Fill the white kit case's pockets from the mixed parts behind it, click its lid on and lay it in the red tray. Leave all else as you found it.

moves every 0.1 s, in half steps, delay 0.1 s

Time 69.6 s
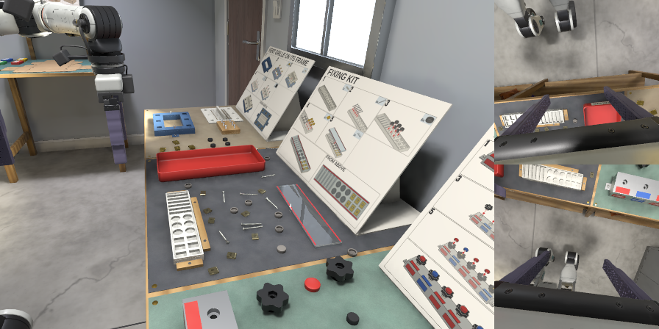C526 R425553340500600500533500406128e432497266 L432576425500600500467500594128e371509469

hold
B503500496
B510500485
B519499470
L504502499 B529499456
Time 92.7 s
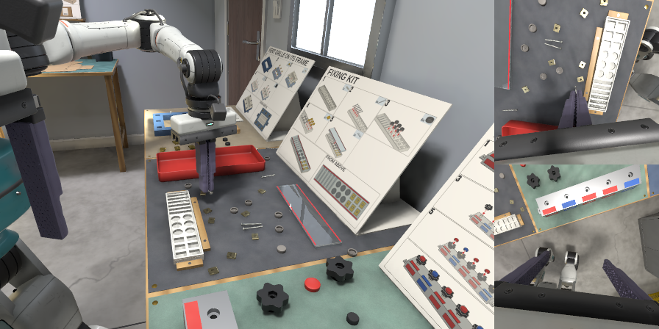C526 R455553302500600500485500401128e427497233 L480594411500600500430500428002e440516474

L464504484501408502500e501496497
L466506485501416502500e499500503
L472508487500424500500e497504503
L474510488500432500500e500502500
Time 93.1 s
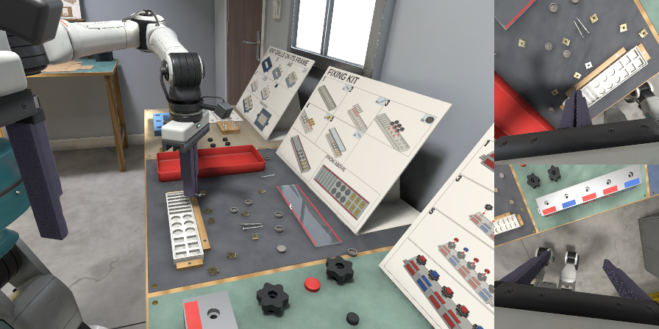C526 R455553302500600500485500401128e427497233 L473595408500600500489500401002e440516474

L477512490500444500500
L482512492500456500500
L490508495500476500500
L497502499500492500500
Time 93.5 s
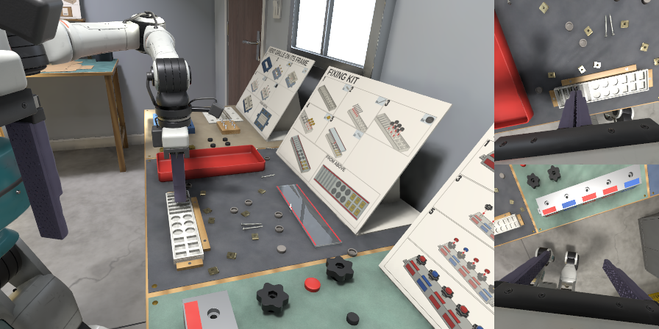C526 R455553302500600500485500401128e427497233 L468597406500600500528500404002e440517474

hold
hold
L500506500
L500512500
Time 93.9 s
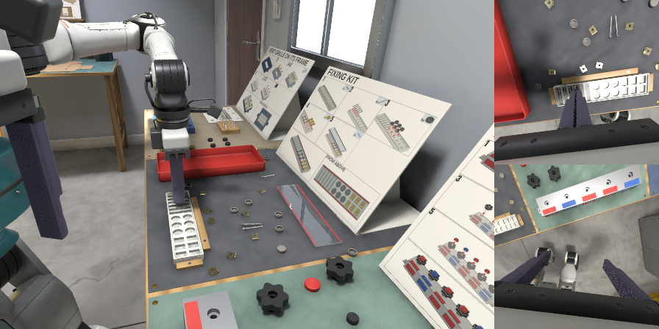C526 R455553302500600500485500401128e427497233 L468598406500600500529500404002e440517474

L500512500
L500508500500500500511
hold
hold
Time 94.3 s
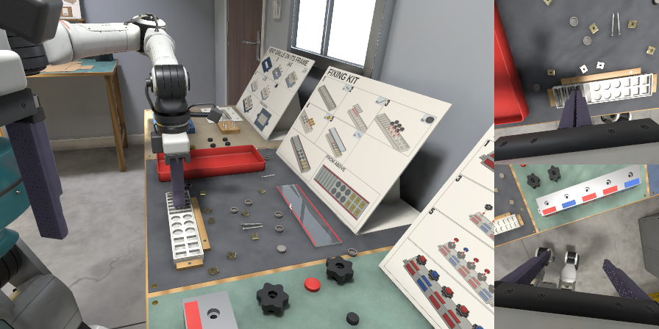C526 R455553302500600500485500401128e427497233 L468600406500600500529500404002e440518474

hold
hold
hold
L500498500
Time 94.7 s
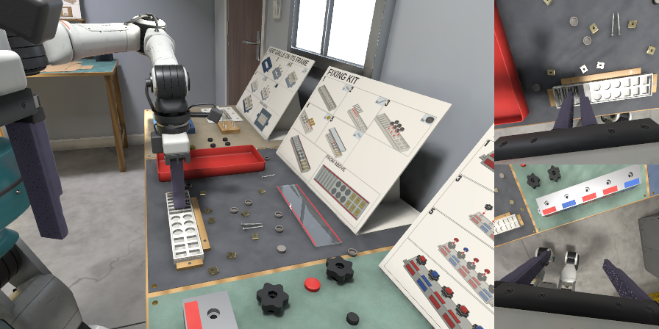C526 R455553302500600500485500401128e427497233 L468600406500600500529500404013e440518474

L500486500
L506474498
L525472486
L548476473500498500500
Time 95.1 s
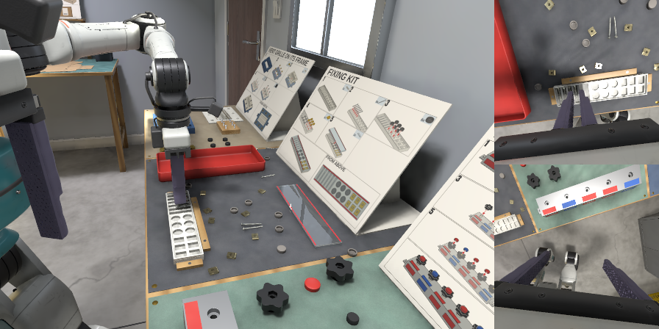C526 R455553302500600500485500401128e427497233 L470595405500600500529500404013e442517473

L571484460500496500500
L586496450e568488442
L591508446500498500500e569490433
L590516449
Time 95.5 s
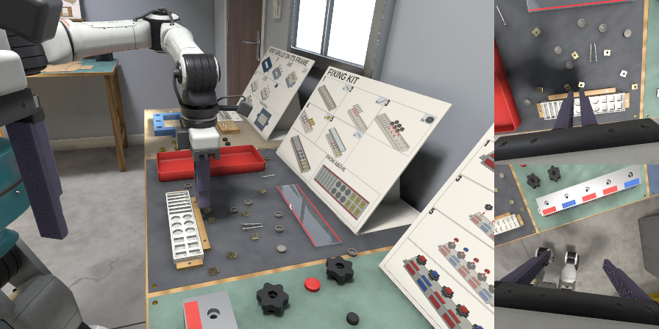C526 R455553302500600500485500401128e427497233 L488594394499600500531500405013e455514461

L576526458499498498500
L560532467499496498500
L533522481
L511508496
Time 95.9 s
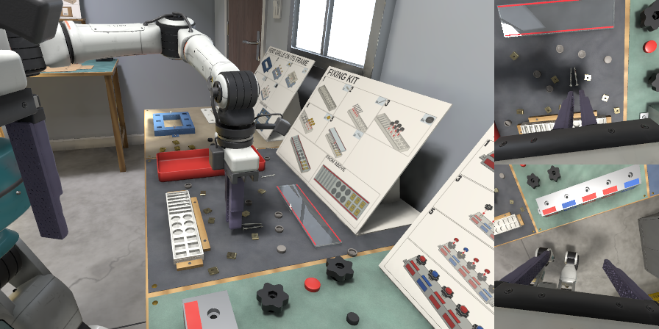C526 R455553302500600500485500401128e427497233 L500599387499600500533501406013e464517450

hold
hold
hold
hold
L500508500
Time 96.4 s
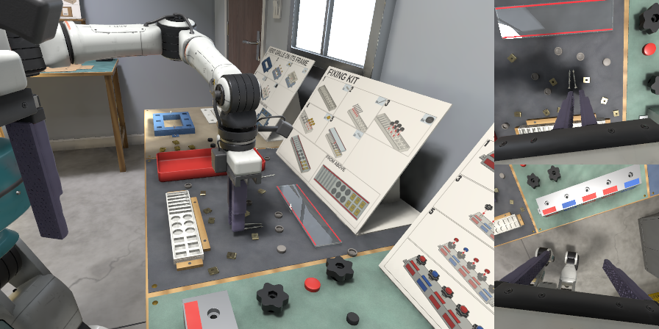C526 R455553302500600500485500401128e427497233 L501599387500600500533500406013e463517450

L500516500500502500500
L500516500
L503512501
L512506504
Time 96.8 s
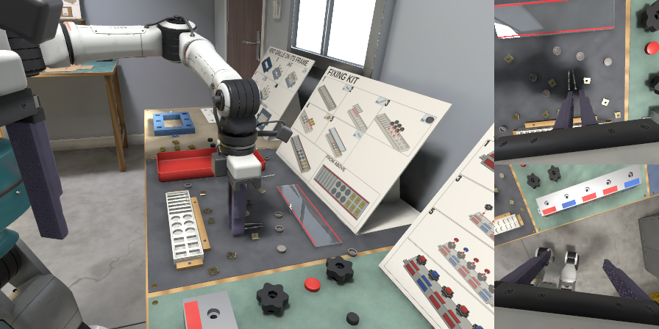C526 R455553302500600500485500401128e427497233 L501602387500600500532500405013e464518450

L523502509
L528500511
L528500511
L522500507
